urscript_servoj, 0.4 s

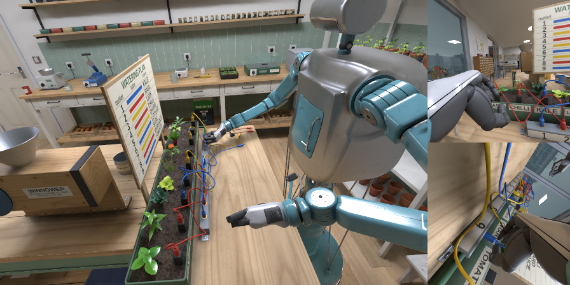R joints 11 42 -31 95 -11 1 -31, 550 -259 71, 96 -17 -22, 18 98 0, 4, tips 18 33 107, 18 61 107, 7 43 72. L joints -28 70 -1 130 -28 -35 133, 443 334 170, 63 -43 -65, -76 -50 -41, 12, tips 17 -28 106, 17 -66 108, 6 -44 74. Torso joints 380. Base. Camera 481 696 652, 1 -84 -54, -100 3 -7
servoj([0.1911, 0.7404, -0.5458, 1.6561, -0.1995, 0.0201, -0.5383]) # right
rq_move(244) # right
set_thumb([0.018, 0.033, 0.107]) # right
set_index([0.018, 0.061, 0.107]) # right
set_middle([0.007, 0.043, 0.072]) # right
servoj([-0.4913, 1.2165, -0.0146, 2.2631, -0.4925, -0.6069, 2.3264]) # left
rq_move(223) # left
set_thumb([0.017, -0.028, 0.106]) # left
set_index([0.017, -0.066, 0.108]) # left
set_middle([0.006, -0.044, 0.074]) # left
set_torso([0.380])
set_base([0.000, 0.000, 0.0000])

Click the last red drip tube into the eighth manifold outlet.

servoj([0.1612, 0.7630, -0.5354, 1.7050, -0.1947, -0.0050, -0.5319]) # right
rq_move(224) # right
set_thumb([0.017, 0.028, 0.106]) # right
set_index([0.018, 0.066, 0.107]) # right
set_middle([0.007, 0.043, 0.074]) # right
servoj([-0.4936, 1.2163, -0.0127, 2.2642, -0.4932, -0.6072, 2.3267]) # left
rq_move(222) # left
set_thumb([0.017, -0.027, 0.106]) # left
set_middle([0.006, -0.044, 0.073]) # left
set_base([0.000, 0.000, -0.0001])
